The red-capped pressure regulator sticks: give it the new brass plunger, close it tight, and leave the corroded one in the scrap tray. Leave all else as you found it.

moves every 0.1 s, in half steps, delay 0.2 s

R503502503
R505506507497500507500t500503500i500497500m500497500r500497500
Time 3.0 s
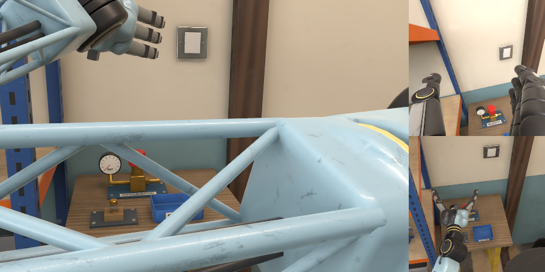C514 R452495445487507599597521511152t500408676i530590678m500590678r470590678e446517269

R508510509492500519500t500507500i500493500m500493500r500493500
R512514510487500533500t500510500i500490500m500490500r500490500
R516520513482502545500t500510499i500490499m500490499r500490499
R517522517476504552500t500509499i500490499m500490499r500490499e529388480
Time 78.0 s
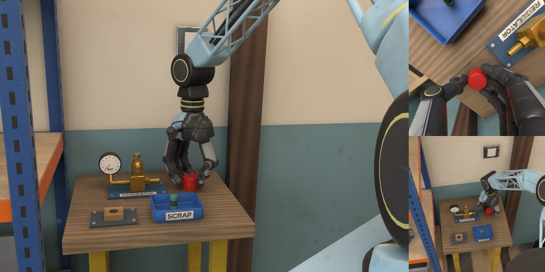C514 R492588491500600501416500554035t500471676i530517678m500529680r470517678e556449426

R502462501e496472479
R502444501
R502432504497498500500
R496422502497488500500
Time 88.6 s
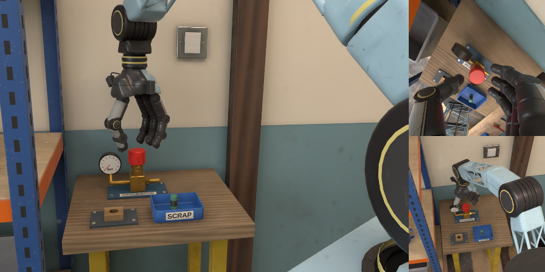C514 R457562483500600500552500586059t500460676i530538678m500542678r470538678e524436409

R502504501499404502500m500497500e521506512
R500502503499402502500
R502502504499402502500
R499502502499402502500e520508513
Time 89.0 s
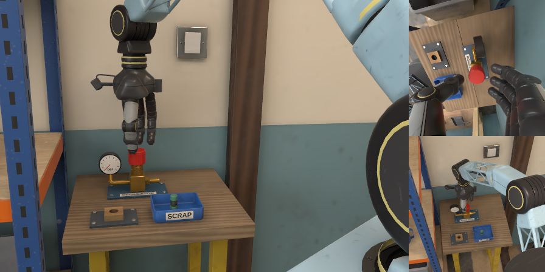C514 R457562483500600500493500600056t500460676i530538678m500539678r470538678e529437412

R502504501499402502500
R503504503500402500500
R502502501500404500500e519512515
R500502500499404502500
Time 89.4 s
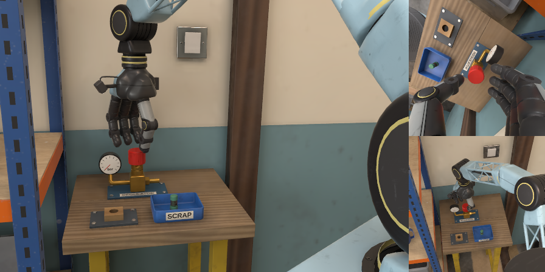C514 R457562483500600500430500571055t500460676i530538678m500538678r470538678e537440417

R503504503499402502500
R502504504500402500500
R499504502500404500500
R500504503500406500500e515520517
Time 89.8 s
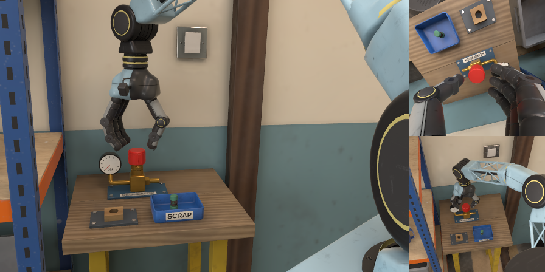C514 R457562483500600500400500508055t500460676i530538678m500538678r470538678e544444422

R503502503499408502500
R502502501499406502500
R500504503500406500500
R500504503500406500500e507522516
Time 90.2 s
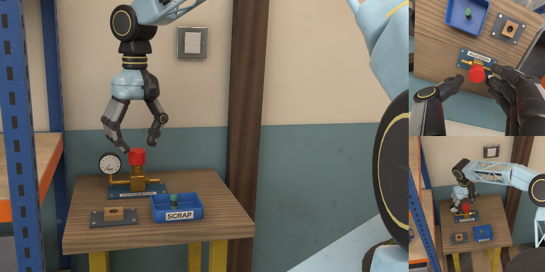C514 R457562483500600500418500443055t500460676i530538678m500538678r470538678e550449426

R503504503500406500500
R502504501500406500500
R500504500500406500500e506524515
R499502502499408502500
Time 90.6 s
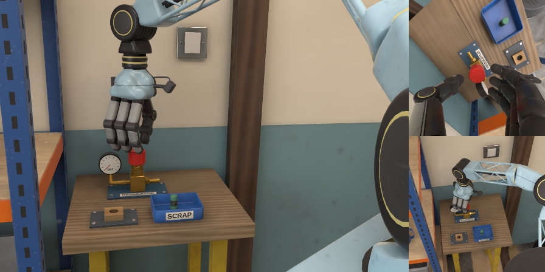C514 R457562483500600500472500404055t500460676i530538678m500538678r470538678e555455430

R502504504499410502500
R503502503500410500500
R500508500500412500500e499526514
R499514502500416500500e500532516
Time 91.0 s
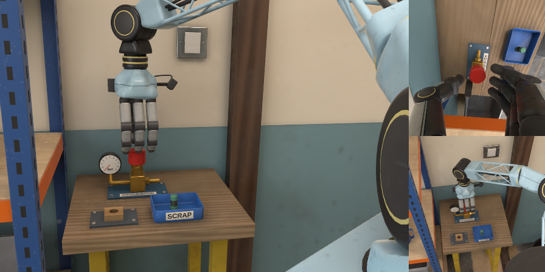C514 R457562483500600500537500407055t500460676i530538678m500538678r470538678e559461434

R502526504499432502500
R502532501500452500500
R500530500500474500500
R500522500
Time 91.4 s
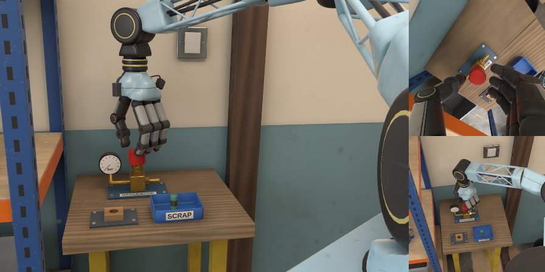C514 R457564483500600500582500443055t500460676i530538678m500538678r470538678e563469438

R502514501
hold
hold
hold
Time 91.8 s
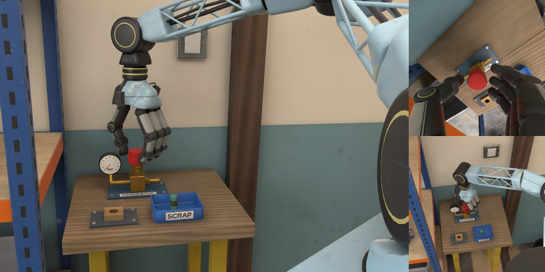C514 R457569483500600500588500453055t500460676i530538678m500538678r470538678e563471439

Rt500512500i500490501m500490501r500490501
Ri500491501r500491501
Ri500490501m500489500r500490501
Ri500489500m500491499r500489500
Rt500504500i500489499m500487498r500489499
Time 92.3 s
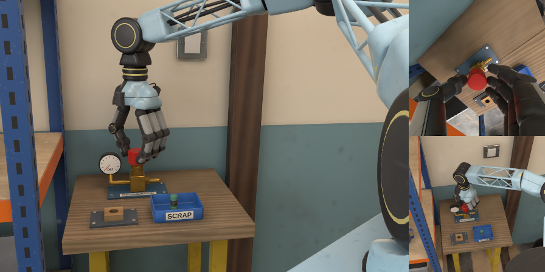C514 R457569483500600500588500453039t500468676i530530679m500531679r470531679e563471439

Rt500506499i500491499r500490499
Rt500508499r500494499
Rt500510497
Rt500512497
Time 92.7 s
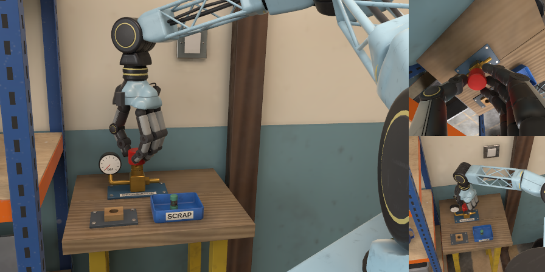C514 R457569483500600500588500453036t500469677i530518679m500529680r470519679e563471439

Rt500513496
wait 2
R502504501500536500500
R502504501500574500500
R502504501500592500500e470464483
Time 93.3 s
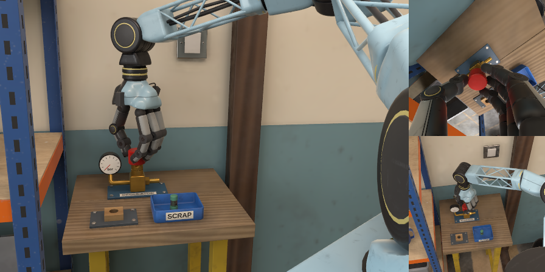C514 R457569483500600500588500452036t500471676i530517678m500530680r470517678e563471439

R502504501500592500500
R502504501500592500500
R500504500500592500500e465462480
R500504500500592500500
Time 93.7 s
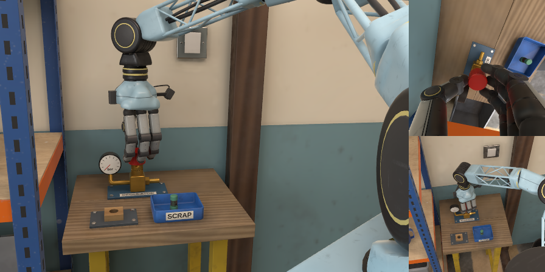C514 R457569483500600499541499409036t500471676i530517678m500530680r470517678e560466437

R500504500500592500500
R499504502501592498500e461466479
R499504502501592498500
R499504502500594500500t500501499
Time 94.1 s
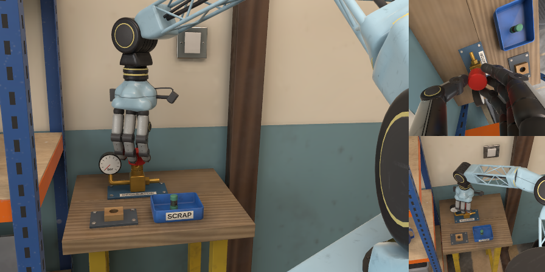C514 R458569483500600499476499403036t500471676i530517678m500530680r470517678e555459433

R499504502500596500500
R499504502501596498500t500502499
R500502503501596498500t500506499e456466472
R502504504500596500500t500510498
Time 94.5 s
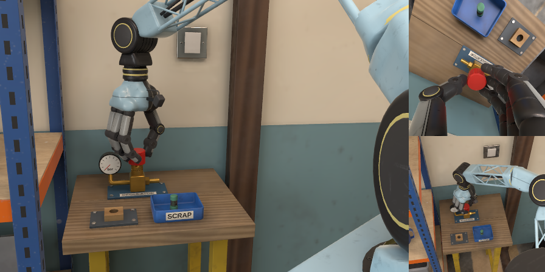C514 R457569483500600499420499440037t500468676i530517678m500528680r470517678e550454429

R502504504500596500500t500513497
R500504503501594498500
R500504503501594498500e453472470
R500504503500596500500t500504499
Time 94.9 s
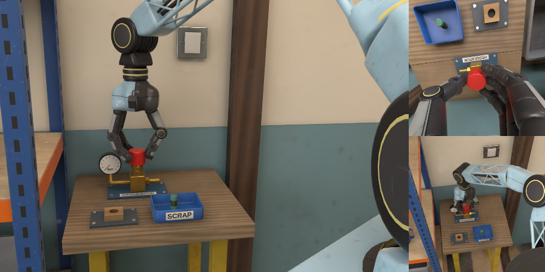C514 R457569483500600500401500512036t500469676i530517678m500528680r470517678e542447423

R500504503500598500500t500507499
R500504503500598500500t500509498
R500504503500598500500t500512497e453478470
R500504503498600499500t500514496
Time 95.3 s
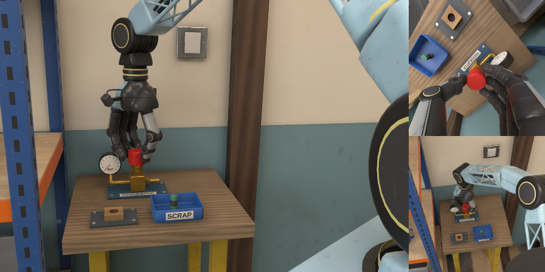C514 R457569483500600500426500567036t500468677i530517678m500528680r470517678e537444420

R500504503500600497500t500517495
R500504503501600498500
R500502503501600498500e454482468
R500504503500600500500
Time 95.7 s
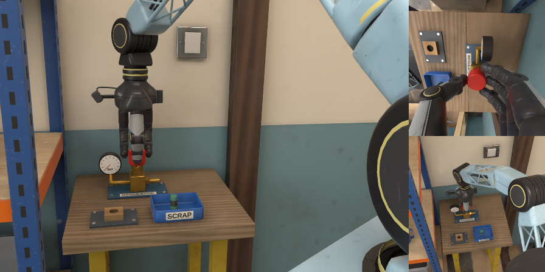C514 R457569483500600500488500599036t500470676i530517678m500528680r470517678e530441415

R499504504500600500500
R499502504500600500500
R501504506500598500500
R502504504500598500500
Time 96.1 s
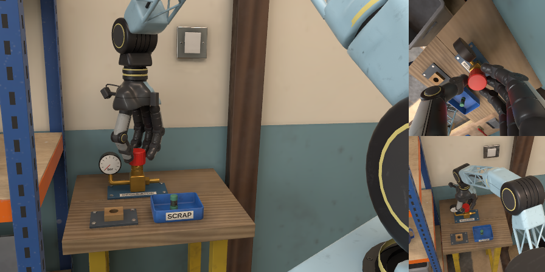C514 R457569483500600500557500582036t500471676i530517678m500530680r470517678e523438411

R502504504498600499500e454492468
R502504504498600499500
R502504504500600500500
R503502503500600500500
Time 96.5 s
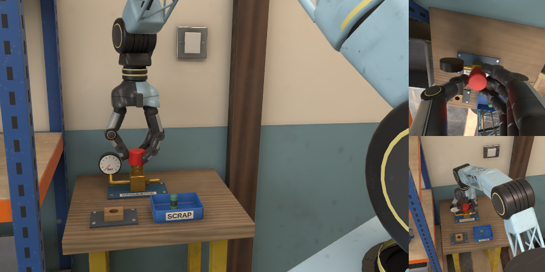C514 R457569483500600500597500525036t500472676i530517678m500531680r470517678e515437406

R503504503500600500500e455496467
R503504503498600499500
R502502501500594500500
R502504501501560498500
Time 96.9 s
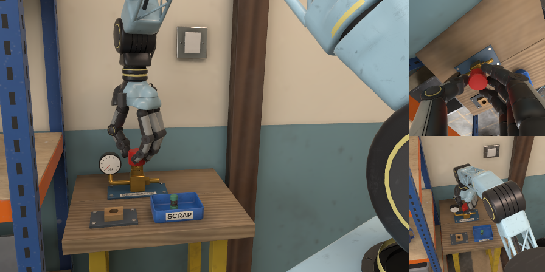C514 R457569483500600499585500447036t500472676i530517678m500531680r470517678e506438401

hold
R503502500500502500500
R503502500
Rt500499500m500490498
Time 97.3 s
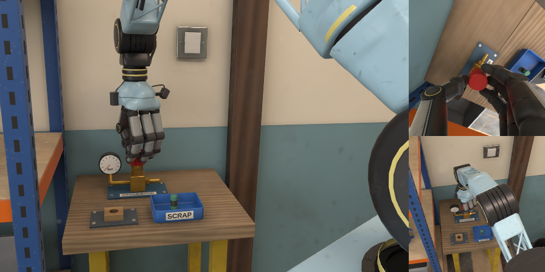C514 R457569483500600500567500426036t500472676i530517678m500531680r470517678e503438399

Rt500499500m500497500
R500500500m500501500
R499492502i500501500r500501500
R499484502500494500500t500501500i500502500m500502500r500502500
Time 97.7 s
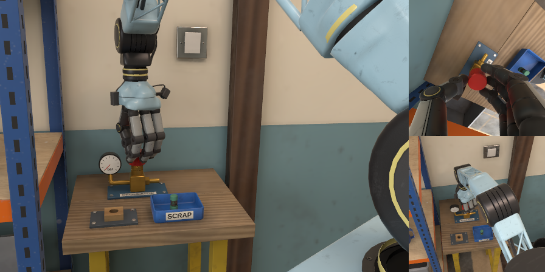C514 R457569483500600500567500426038t500469677i530517678m500530680r470517678e503438399

R502476501500472500500
R503478503500444500500t500498500i500504500m500503500r500504500
R503484503499420502500t500494499i500508500m500504499r500509500e526484500
R502488501499408502500t500491499i500514500m500505498r500514500e529486505
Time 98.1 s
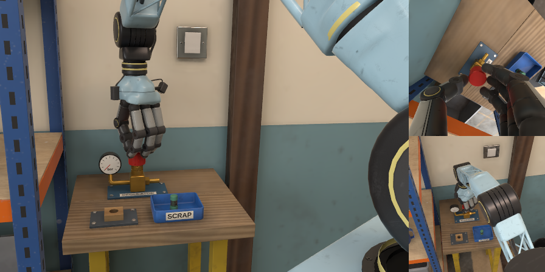C514 R457564483500600500581500441041t500469677i530519679m500533680r470519678e506436398

R500494503499402502500t500490500i500516500m500507498r500516500e526490506
R500498503500402500500m500505499
R502504501500402500500t500496500m500502500
R502504501499402502500t500499500m500499500
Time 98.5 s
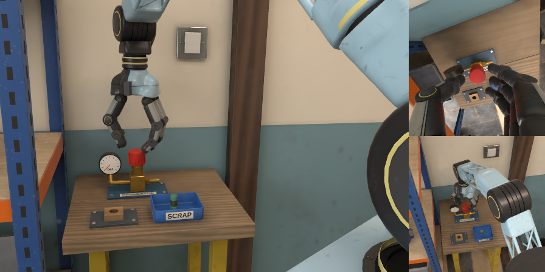C514 R457562483500600500600500496055t500461676i530534679m500539679r470534678e512435401

R502502501499402502500t500501500m500498500e527498511
R500502503499402502500
R502502501499402502500
R502504501499404502500
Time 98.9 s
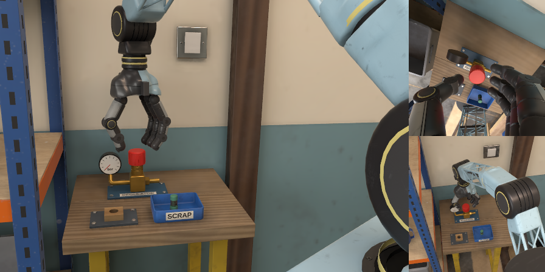C514 R457562483500600500578500562057t500459676i530537679m500539679r470538678e518435405

R502504501499404502500
R500502503499402502500e523504513
R500502503499402502500
R503504503500402500500
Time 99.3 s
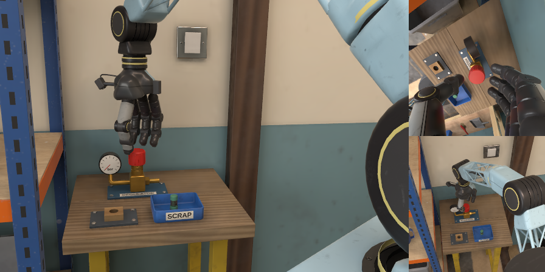C514 R457562483500600500519500598056t500459676i530538679m500539679r470538678e525436410

R502504501500402500500
R502502501499402502500e522508515
R503502503499402502500
R503504503499404502500
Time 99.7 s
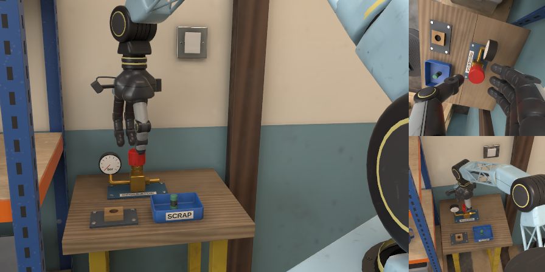C514 R457562483500600500450500587056t500459676i530538679m500539679r470538678e532438414

R499504502499404502500e517514514
R499502502500402500500
R503504503500402500500
R502502501500404500500e517516517
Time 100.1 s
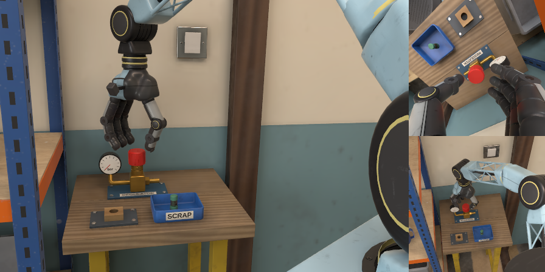C514 R457562483500600500403500526056t500459676i530538679m500539679r470538678e541443420

R500504503499404502500
R502504504499406502500
R502502501500406500500
R500502500500406500500
